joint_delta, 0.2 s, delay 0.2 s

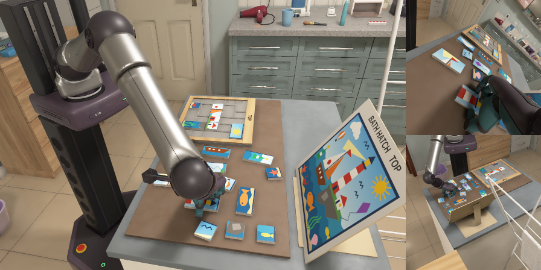R joints 14 67 -7 58 34 83 -142, 588 -86 7, 0 0 -100, -35 94 0, 22, tips 16 20 106, 17 72 107, 7 43 71, -10 40 64, -21 39 58. Torso joints 717. Camera 883 -477 579, -48 66 -58, 83 55 -5

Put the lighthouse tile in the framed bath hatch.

R472438507567501486516485t501509498i501490498m500500495r500500495l501501496
